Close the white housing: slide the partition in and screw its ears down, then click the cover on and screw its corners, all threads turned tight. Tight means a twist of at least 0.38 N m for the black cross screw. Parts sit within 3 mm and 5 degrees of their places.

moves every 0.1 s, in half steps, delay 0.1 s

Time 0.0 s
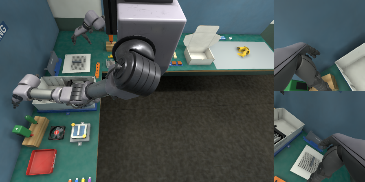C557 R414693474500600500400500491096t515488623i526605624m505606625r484606622l460602603e508609500 L354710356500600500600500509096t515512623i526395624m505394625r484394622l460398603e454643330

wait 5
B500500501
B497497507
B491491517
B485485529
B479480540
B475474551
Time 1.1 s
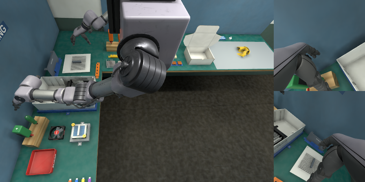C557 R411693472500600500401500485096t515488623i526605624m505606625r484606622l460602603e503609505 L359710351500600500599500515096t515512623i526395624m505394625r484394622l460398603e462643331

B471470559
B468466567
B465462574
B463459578
B462458580
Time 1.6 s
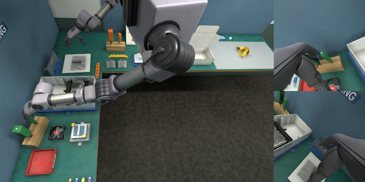C557 R403693465500600500408500462096t515488623i526605624m505606625r484606622l460602603e482609519 L380710335500600500592500538096t515512623i526395624m505394625r484394622l460398603e486643341

B461458582
B462458580
B464461575
B466463571
B469467565
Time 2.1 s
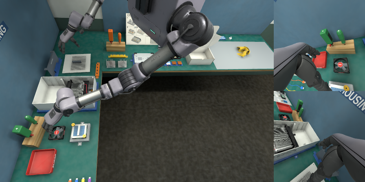C557 R395693456500600500421500439096t515488623i526605624m505606625r484606622l460602603e461609528 L407710324500600500579500561096t515512623i526395624m505394625r484394622l460398603e506643355

B472471558
B477476548
B482482537
B488487525
B493493513
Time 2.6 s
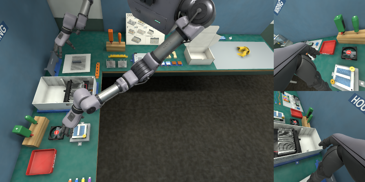C557 R391693446500600500435500424096t515488623i526605624m505606625r484606622l460602603e440609531 L430710320500600500565500576096t515512623i526395624m505394625r484394622l460398603e521643372

hold
hold
hold
hold
hold
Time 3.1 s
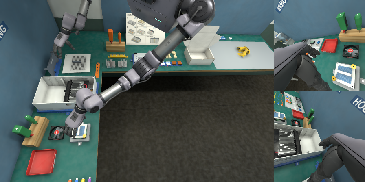C557 R391693446500600500436500423096t515488623i526605624m505606625r484606622l460602603e439609531 L432710320500600500564500577096t515512623i526395624m505394625r484394622l460398603e521643372

hold
R500504500e500504500 L500504500
R500516500e500516500 L500516500e500516500
R500532500e500532500 L500532500e500532500
R500546500e509556501 L500546500e499542497
R500554500e523576498 L500554500e499540494
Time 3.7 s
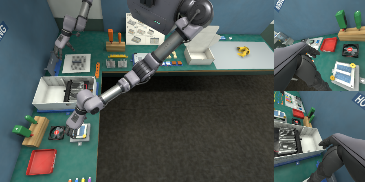C557 R391698446500600500436500423096t515488623i526605624m505606625r484606622l460602603e439613531 L432715320500600500564500577096t515512623i526395624m505394625r484394622l460398603e521646372

R501550498e516566498 L501550498e499540497
R501544498e503548499 L501544498e500542500
R497542501e500544500 L499542502e500544500
R500540500e497538501 L500540500e501542503
R500538500e493532500 L500538500e501544503
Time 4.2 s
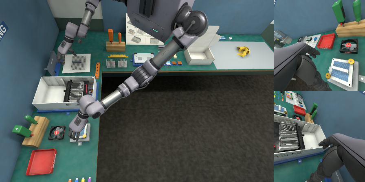C557 R391711446500600500436500423096t515488623i526605624m505606625r484606622l460602603e442630531 L432728320500600500564500577096t515512623i526395624m505394625r484394622l460398603e521659372

R500530500e478512500 L500530500e501548506
R500516500e478496500 L500514500e501530506
Re491496499
hold
hold
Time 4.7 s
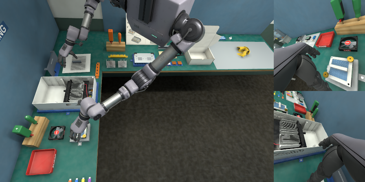C557 R391715446500600500436500423096t515488623i526605624m505606625r484606622l460602603e439632531 L432732320500600500564500577096t515512623i526395624m505394625r484394622l460398603e521666372

hold
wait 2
Rr501484501l501495502
Rr504456492l506472506
Rr505439464l512444490
Rr503455448l511444461
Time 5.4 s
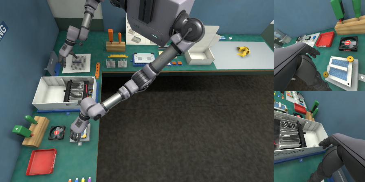C557 R391716446500600500436500423096t515488623i526605624m505606625r487571618l465581609e439632531 L432732320500600500564500577096t515512623i526395624m505394625r484394622l460398603e521665372

Rl505470454
Rr500499481l501495472
Rr500501493l500500491
Rt500501500i500499500m500499500l500500496
R488502504500506500500t500504501i500496501m500495500
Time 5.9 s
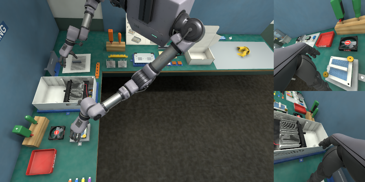C557 R391716446500600500436500423096t515488623i526605624m505606625r489540567l473537562e439632531 L432732320500600500564500577096t515512623i526395624m505394625r484394622l460398603e521665372

R471506512500512500500t500507501i499493501m500492500
R448512521500522500500t500509501i499491501m500490500
R429518528500530500500t500510500i499490500m500490500
R422522533500536500500t500510500i499490500m500490500
R415522536500538500500t500511500i499490500m500490500
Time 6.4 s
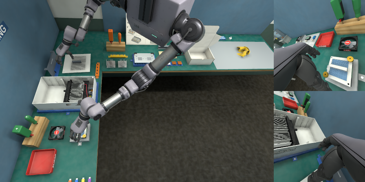C557 R379719451501600500423500436077t515500624i525592626m505593625r489540566l473537560e441640528 L432732320500600500564500577096t515512623i526395624m505394625r484394622l460398603e521665372

R415520536502538501500t500511500i499490500m500489500
R413522534501538503500t500511500i499490500m500489500
R413522534501538503500t500510500i500497500m500495500r500500499l500500499
R412522536502538501500t500499500m500499500
R415520536502538501500t500499500i500498500m500498500
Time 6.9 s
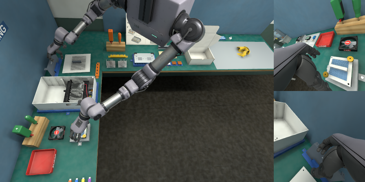C557 R359724459501600500407500462049t515515624i523579626m505579625r489540566l473537560e442652519 L432732320500600500564500577096t515512623i526395624m505394625r484394622l460398603e521665372

R418520535502536501500t500502500
R433518526502530501500t501525495i499488498m500489497r500500498l500501499
R452512519501522503500t500501500i500499500m500499500r500500501l500500501
R474506511501512503500t500495501i500502500r500500501l500500501
hold
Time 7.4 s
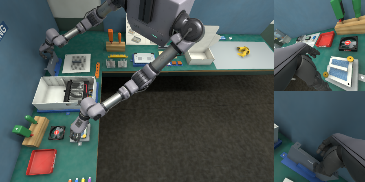C557 R340728467501600499400501490029t516528623i523572625m505572624r489540565l473538559e437661503 L432732320500600500564500577096t515512623i526395624m505394625r484394622l460398603e521665372

hold
R500500500
R500502500
R497514501
R497532501
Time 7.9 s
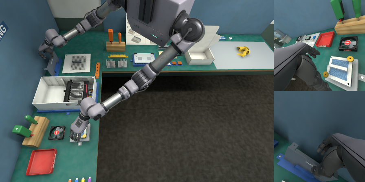C557 R339729467500600500400500492044t515517625i523577625m505576625r489540566l473538560e437662501 L432732320500600500564500577096t515512623i526395624m505394625r484394622l460398603e521665372

R498552499
R498564499
R498556499
R500538500
R500520500
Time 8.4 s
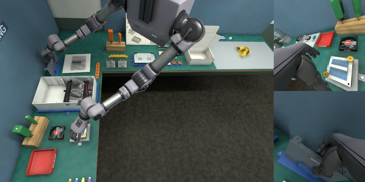C557 R338741467501600500400500492044t515517625i523577625m505576625r489540566l473538560e437666491 L432732320500600500564500577096t515512623i526395624m505394625r484394622l460398603e521665372

hold
hold
hold
Rt500502500i500499500m500499500
Rt500506500i500495500m500495500
hold
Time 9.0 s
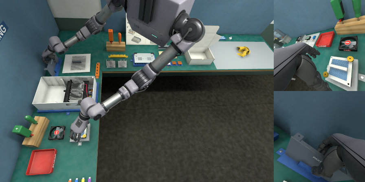C557 R338744467500600500400500492044t515518625i523576625m505576625r489540566l473538560e437667489 L432732320500600500564500577096t515512623i526395624m505394625r484394622l460398603e521665372

Rt500505500i500495500m500495500
Rt500505500i500495500m500495500
Rt500505500i500495500m500495500
Rt500505500i500495500m500495500
Rt500505500i500495500m500495500
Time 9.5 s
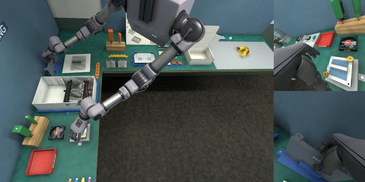C557 R338744467500600500400500492027t515526625i522568625m505568625r489540566l473538560e437667489 L432732320500600500564500577096t515512623i526395624m505394625r484394622l460398603e521665372

Rt500505500i500495500m500495500
Rt500505500i500495500m500495500
Rt500505500i500495500m500495500
Rt500505500i499495500m500495500
Rt500505500i499494500m500495500
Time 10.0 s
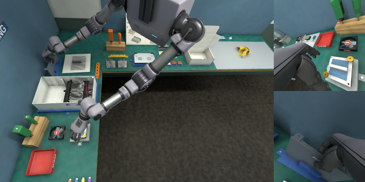C557 R338744467500600500400500492010t515535625i522560626m505559625r489540566l473538560e437667489 L432732320500600500564500577096t515512623i526395624m505394625r484394622l460398603e521665372

Rt500506500i499494500m500495500
Rm500494500
Rt500505498i500497499m500499499
Rt501512495i499493497m500497497r500500498l500500498
Rt502520492i499490496m500494496r500500497
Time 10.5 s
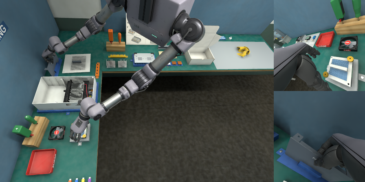C557 R338744467500600500400500492002t515537625i521555626m505553625r489540566l473538560e437667489 L432732320500600500564500577096t515512623i526395624m505394625r484394622l460398603e521665372

Rt502521491i499490496m500493496r500500497l500500497
Rr500500497
Rt503520492r500500497l500500498
R497494501r500500497l500500498
R497482501r500500497l500500498
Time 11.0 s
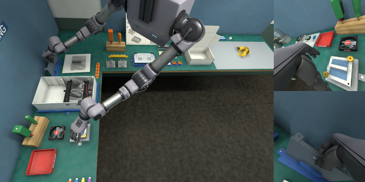C557 R339744467501600500400501492000t515539624i521554625m505552624r489540561l473538556e437667489 L432732320500600500564500577096t515512623i526395624m505394625r484394622l460398603e521665372

R497466501
R497446501r500501497l500501498
R498426499
R497408501
R499400502r500501499l500501498
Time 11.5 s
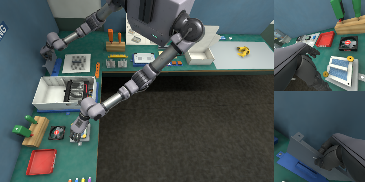C557 R338731467500600500400500492000t515540624i521553625m505552624r488541557l473538553e436661501 L432732320500600500564500577096t515512623i526395624m505394625r484394622l460398603e521665372

R500398500
R501406498
R501424498
R502452501
R502480501
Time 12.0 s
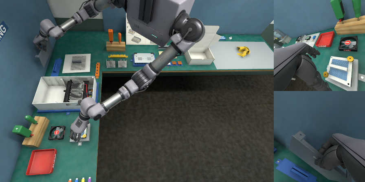C557 R338709467500600500400500492000t515540624i521553625m505552624r488542556l472539551e432647513 L432732320500600500564500577096t515512623i526395624m505394625r484394622l460398603e521665372

R500494500
hold
hold
R508500484501500498500
R520500465
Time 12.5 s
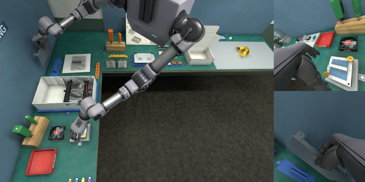C557 R338706467500600500400500492000t515540624i521553625m505552624r488542556l472539551e431645514 L432732320500600500564500577096t515512623i526395624m505394625r484394622l460398603e521665372

R532500440501498498500
R542502425502498497500
R548502412502498494500
R550502408502498494500 L500500500
R550502408500498496500
